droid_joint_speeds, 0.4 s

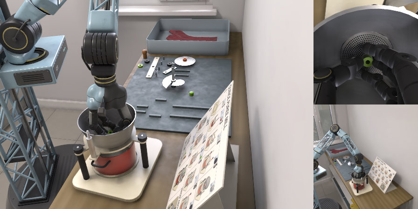R joints 3 48 -66 116 51 56 94, 398 -449 147, -6 1 -100, -98 18 6, 15, tips 0 -16 175, 30 2 175, 0 22 179, -30 2 175. Torso joints 485. Base. Camera 494 -1171 711, 6 83 -56, 99 -12 -7

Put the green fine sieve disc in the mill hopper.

[0.01, 0.01, 0.02, 0.01, 0.01, -0.02, -0.01, 1.00, 0.000, 0.000, 0.000, 0.000, 0.000, 0.000, 0.000, 0.000, 0.000, 0.000, 0.000, 0.000, 0.000, 0.000, 0.000, 0.000]
